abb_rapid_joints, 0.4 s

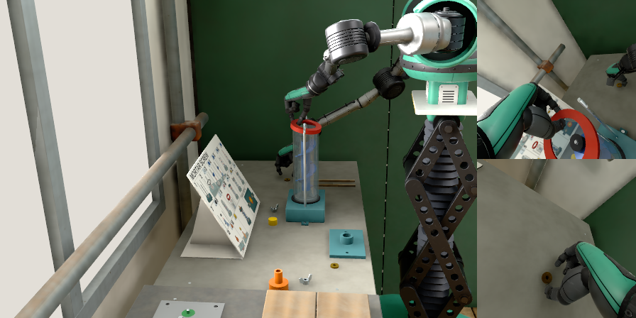R joints 23 24 -42 57 4 -37 55, 524 -261 31, 0 0 -100, 97 -25 0, 26, tips 15 18 124, 15 75 125, 6 43 74, -10 40 66, -21 39 59. L joints 92 40 -115 121 27 -53 85, 440 20 327, 17 -7 -98, -89 41 -18, 4, tips 16 -34 124, 16 -60 125, 6 -45 63, -10 -43 56, -22 -42 50. Torso joints 442. Base. Camera 165 1783 795, 25 -91 -32, -97 -25 -5
T_ROB_R: MoveAbsJ [23.4,24.1,-41.8,57.0,3.8,-37.4,54.6], vmax, fine, tool0;
T_ROB_R: g_MoveTo 26.0;
T_ROB_R: Set_thumb [15.0,18.3,124.5];
T_ROB_R: Set_index [14.9,75.2,124.9];
T_ROB_R: Set_middle [6.3,43.4,74.0];
T_ROB_R: Set_ring [-9.6,40.1,65.8];
T_ROB_R: Set_little [-21.1,39.4,59.5];
T_ROB_L: MoveAbsJ [92.4,39.6,-115.4,120.6,27.1,-52.8,84.9], vmax, fine, tool0;
T_ROB_L: g_MoveTo 3.7;
T_ROB_L: Set_thumb [15.8,-33.7,124.3];
T_ROB_L: Set_index [16.2,-59.9,125.2];
T_ROB_L: Set_middle [6.5,-45.0,62.8];
T_ROB_L: Set_ring [-10.0,-43.0,55.7];
T_ROB_L: Set_little [-22.0,-42.1,50.5];
Set_torso [442.4];
Set_base [0.0,0.0,0.0];

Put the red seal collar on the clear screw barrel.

T_ROB_R: Set_thumb [15.3,18.5,124.4];
T_ROB_R: Set_index [14.9,75.4,124.8];
T_ROB_R: Set_middle [6.3,43.7,73.8];
T_ROB_R: Set_ring [-9.6,40.2,65.4];
T_ROB_R: Set_little [-21.6,39.5,59.6];
T_ROB_L: MoveAbsJ [93.4,37.0,-115.4,117.0,33.9,-51.9,81.3], vmax, fine, tool0;
T_ROB_L: g_MoveTo 0.0;
T_ROB_L: Set_thumb [17.1,-45.0,121.1];
T_ROB_L: Set_index [17.7,-49.3,121.9];
T_ROB_L: Set_middle [6.5,-45.0,62.7];
T_ROB_L: Set_ring [-10.1,-43.3,55.6];
T_ROB_L: Set_little [-21.3,-41.3,51.1];
Set_base [0.1,0.0,0.0];
